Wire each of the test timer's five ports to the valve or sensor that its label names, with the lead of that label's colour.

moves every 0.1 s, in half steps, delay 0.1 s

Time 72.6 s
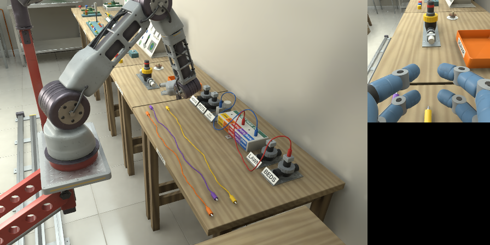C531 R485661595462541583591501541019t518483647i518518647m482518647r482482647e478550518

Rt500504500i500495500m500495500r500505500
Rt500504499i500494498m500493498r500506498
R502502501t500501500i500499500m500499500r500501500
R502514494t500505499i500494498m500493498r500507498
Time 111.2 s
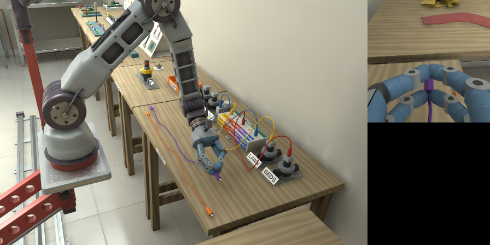C531 R533662455530549418406500465000t518496644i518505645m482508647r482491646e483542494

R515418568545530511500
R516436581546530509500
R517454590547530507500
R517472596548530503500
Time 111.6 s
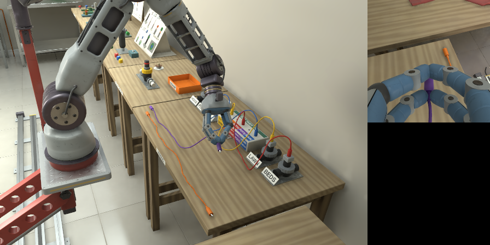C531 R535645469510574433401500486000t518496644i518505645m482508647r482491646e468530488

R516486598547532501500
R513492599548532499500
R512498599546532496500
R511498600545532494500
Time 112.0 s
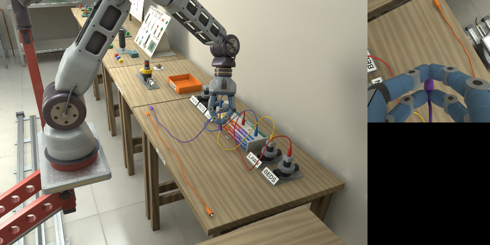C531 R538641491497592461400500508000t518496644i518505645m482508647r482491646e467529488

R513500601546532492500
R522500598547532488500
R533502592546532486500
R556504577543532482500
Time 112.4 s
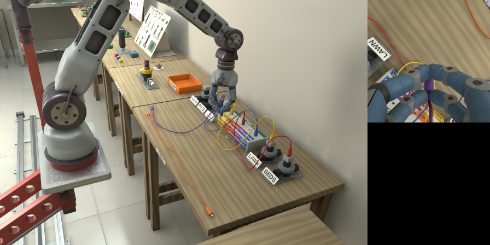C531 R541640513499600494405500530000t518496644i518505645m482508647r482491646e466528488

R577508557541532482500
R599520533539530481500
R605536517533526481500
R592564512523520485500
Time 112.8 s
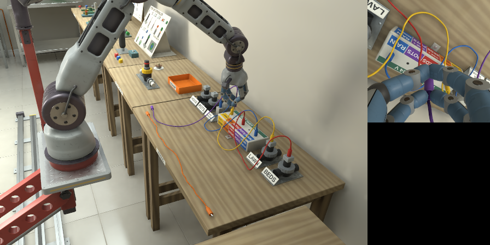C531 R556641527513596523414500550000t518496644i518505645m482508647r482491646e471531487

R568584513514512490500
R539584511508506497500
R517566506503504499500
R504540501
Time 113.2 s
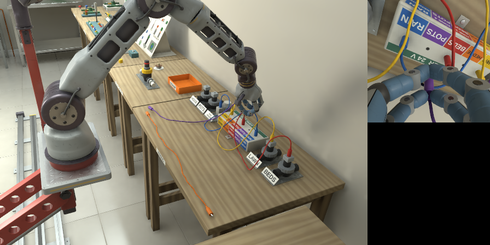C531 R572655531523592533419500558000t518496644i518505645m482508647r482491646e484541488

hold
hold
hold
hold
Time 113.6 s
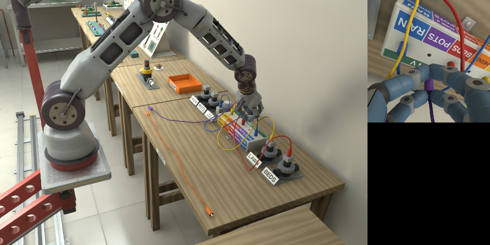C531 R572659531524592533419500559000t518496644i518505645m482508647r482491646e486544489

hold
R494516493
R490532488
R492538488
R496534494
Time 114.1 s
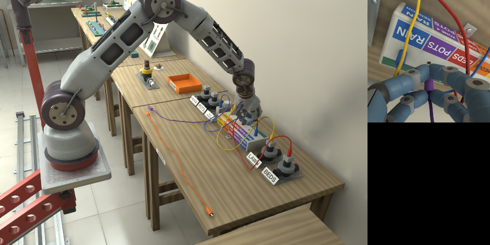C531 R571664530523592533419500559000t518496644i518505645m482508647r482492646e487544489

R499526497
R498520499
R498514499
R500512500500500500500
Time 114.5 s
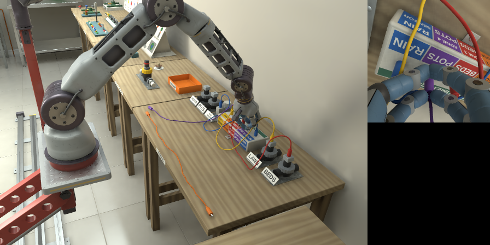C531 R570668529524592533419500559000t518496644i518505645m482509647r482492646e489547489

hold
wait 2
R500508500
R500510500
R500518500
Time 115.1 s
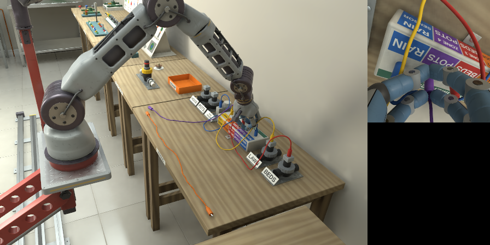C531 R570669529524591533419500559000t518496644i518505645m482509647r482492646e489547489

R501524498
R499528497m500452459
R500528500
hold
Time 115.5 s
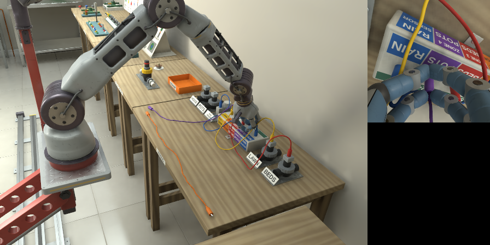C531 R571670529524591533419500558000t518496644i518505645m482509646r482492646e490548490

hold
R498520499497502503500
R498514499
R500508500
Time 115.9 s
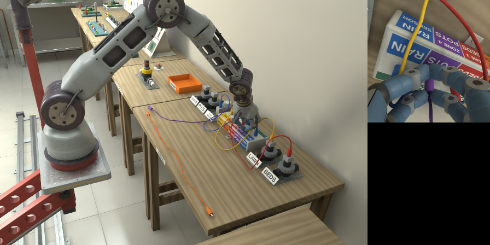C531 R571670529525591533419501559000t518496644i518505645m482509647r482492646e490548489

R500506500
R500504500
hold
hold
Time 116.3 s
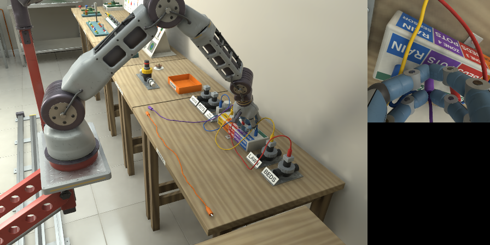C531 R571670529524591532419500559000t518496644i518505645m482509647r482492646e490548490

Rt500528480i500460467m500456464r500544464
R500502500t500514491i500477485m500472483r500527483
Rt500495500i500501499m500497497r500503497
R500498500t500494502i500505501m500501500r500498500
R496476494t500492502i500508502m500506500r500494500
R488448487t500491502i500510502m500510501r500491501
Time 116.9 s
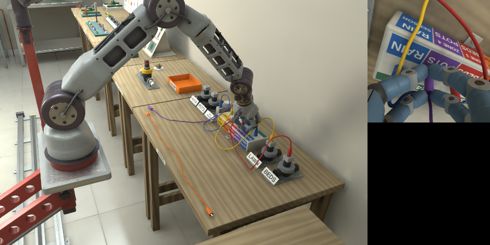C531 R571670529524592532419500559000t518492645i518507645m482509646r482490646e490548490

R475420475499500504500t500492500i500509501r500489500
R459406472493500506500t500499500i500502500m500501500r500498500
R437406486484500513500t500498500i500503500m500501500r500499500
R416420513472500522500t500496500i500505500m500503500r500497500
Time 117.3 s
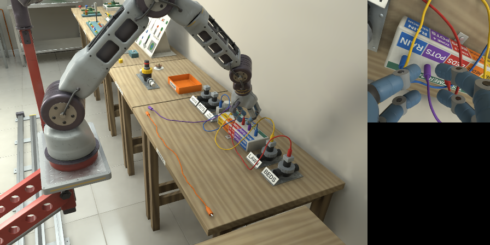C531 R566655525522593530419500559017t518483646i518516646m482518647r482481646e481538486

R408448544463502529500t500494500i500506500m500506500r500495500
R408470566457506533500i500505500r500496500
R416488575459518536500
R423494573464528533500t500499500m500501500
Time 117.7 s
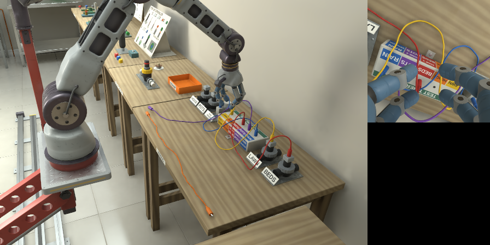C531 R547643531505600507421500561026t518479647i518521646m482521647r482479646e470532493

R432498566471538532500
R440500561475542531500
R446500557480546531500
R449502555482546530500
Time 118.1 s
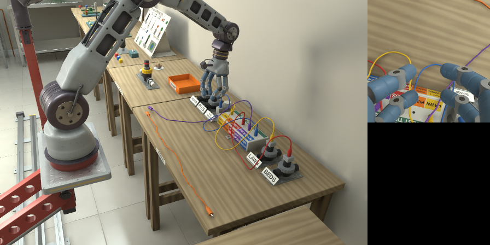C531 R532642544482597486439500579028t518478647i518522646m482522647r482478646e472538506

R448500551486546531500
R450500552488546532500
R453500550492546533500
R454502549493546534500
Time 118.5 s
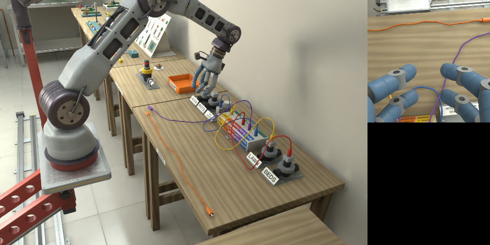C531 R519641556454588486473501596028t518478647i518522646m482522647r482478646e479549515

R455502545497548535500
R455502545500548534500
R455500545502546533500
R453504544505546532500
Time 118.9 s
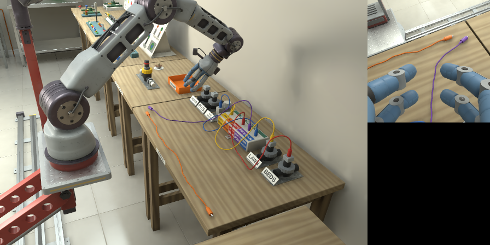C531 R509641565434575501503501600028t518478647i518522646m482522647r482478646e482552516

R455506540509548533500
R453510538511548532500
R452514537513548528500
R447518538514550525500
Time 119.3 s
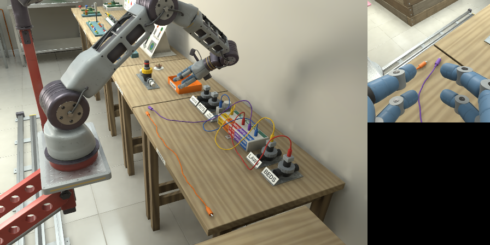C531 R499642575423558529536501593028t518478647i518522646m482522647r482478646e483552514

R443524538514554518500
R441530537512556513500
R434536537508556507500
R430544537503556503500
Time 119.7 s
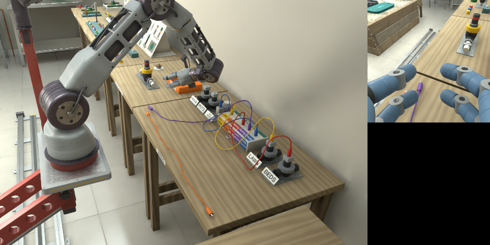C531 R487646584433542561568501574028t518478647i518522646m482522647r482478647e479547512

R422552541500550500500
R420560542498540499500t500502500i500498500m500498500r500502500
R433552536498524499500t500505500i500495500m500494500r500505500
R453536527501512498500
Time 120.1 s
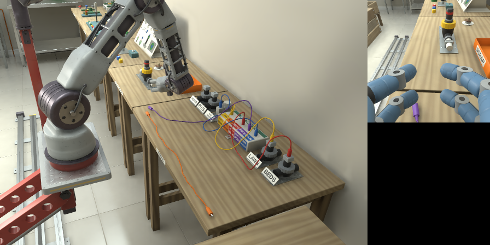C531 R472657594458541581589501546027t518478647i518522646m482522647r482478646e471544518

R477518515t500505500i500495500m500494500r500505500
R492506505500500500500t500505500i500495500m500494500r500505500
Rt500505500i500495500r500505500
Rt500504499i500494498m500493498r500506498
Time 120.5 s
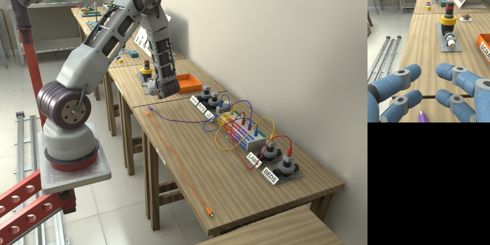C531 R466662597462541583591501541016t518485647i518516647m482515647r482484647e469546523

R501500498500498500500t500501500i500499500m500499500r500501500
R501506496501492498500i500499500r500501500
R503514493501482498500
R506524490500472500500m500501500
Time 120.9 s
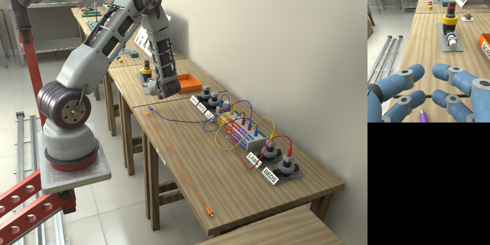C531 R466662597461541582590500543009t518488646i518512646m482511646r482488646e469547523

R505532487500466500500
R506540485500462500500
R506544485500462500500
R506552485500464500500
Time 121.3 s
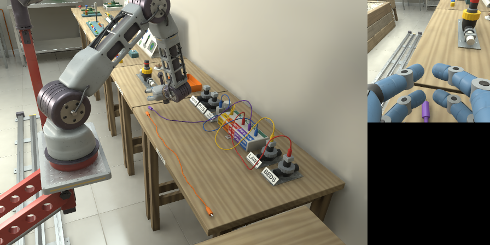C531 R466668594443541571578500563009t518487647i518512646m482512647r482488646e477555525

R505558487500468500500
R504554491500478500500
R501542498500490500500
R493524506500496500500
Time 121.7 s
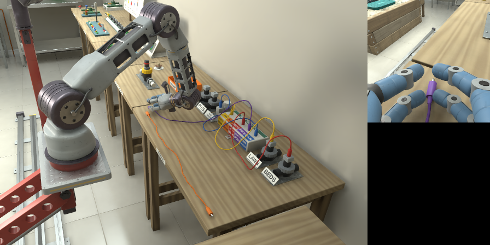C531 R467680590428541557562500579009t518487647i518512646m482512647r482488646e484567530

R489510511t500502500i500499500m500498500r500501500
R489502511t500505500i500496500m500495500r500504500
R492500510
R495500509t500505500i500496500m500495500r500504500
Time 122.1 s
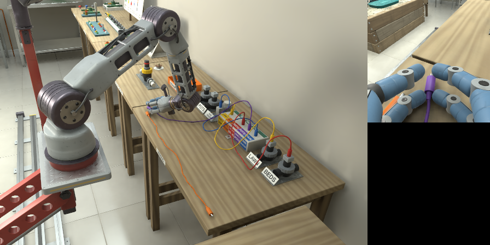C531 R465683592427541555560500580006t518489647i518511646m482511647r482489646e484570532

R496500505t500505500i500496500m500500499r500499500
Rt500505500i500496500m500501499
Rt500505500i500495500
Rt500506500i500494500
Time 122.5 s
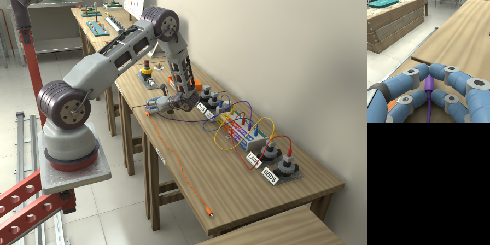C531 R464683593427541555560500580000t518494647i518508647m482510647r482489647e483570533

Rt500505499i500493499
Rt500504498i500495498m500498500r500502500
Rt500503497i500492496m500496499r500505499
Rm500495499
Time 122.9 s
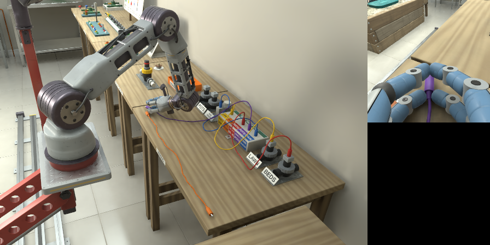C531 R464683593427541555561500580000t518496648i518508649m482511646r482489647e483570533

Rt500508497i500491496m500494498r500506498
Rt500515493i500481490m500484492r500516492
Rt500528483i500463475m500466478r500534478
Rt500538471i500451456m500454461r500546461
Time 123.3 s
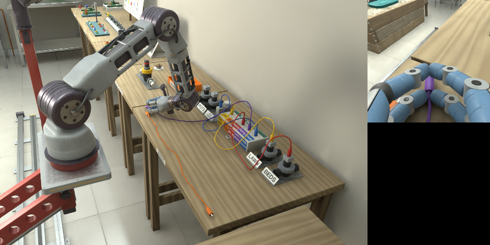C531 R464683593427541555561500580000t518496647i518507648m482509646r482491646e483570533

Rt500537471i500450455m500454461r500546460
hold
hold
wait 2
R504474501
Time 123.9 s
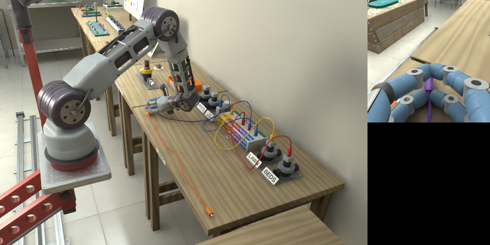C531 R464683593427541555561500580000t518498646i518507647m482508646r482491646e483571533

R510444502499500497500
R522410504493496491500
R533394508486490482500
R536392512478484468500
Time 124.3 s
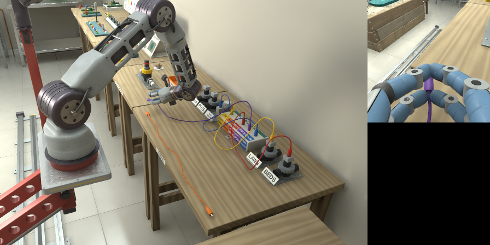C531 R468670594428546552559500581000t518498646i518507647m482508646r482491646e480562529

R535406514473480460500
R539416515472478455500
R546426515473478453500
R554436514476478452500
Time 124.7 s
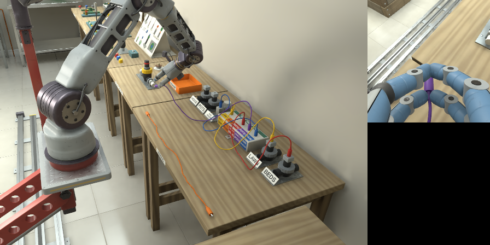C531 R478650596443577529545500589000t518498646i518507647m482508646r482491646e464543523

R561450515478478451500
R570464514481480450500
R574476513483480450500
R579488513483478449500
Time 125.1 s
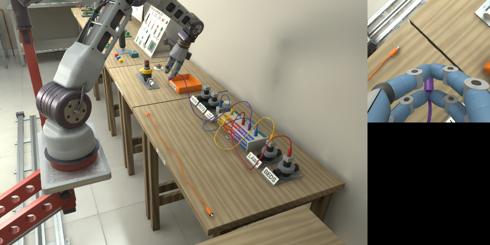C531 R491642598468594512533499595000t518498646i518507647m482508646r482491646e459541524

R580496514484478447500
R581500512486478447500
R584504511490478447500
R587508508493478446500
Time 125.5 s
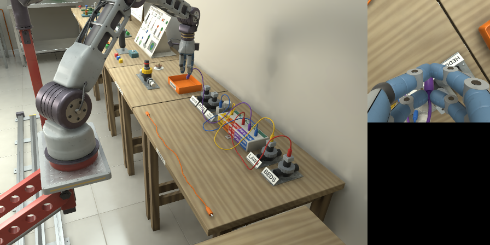C531 R509641601503600499517500599000t518498646i518507647m482508646r482491646e457543529

R593512510494480448500
R599524510495484457500
R600536508497488469500
R576548503498492484500
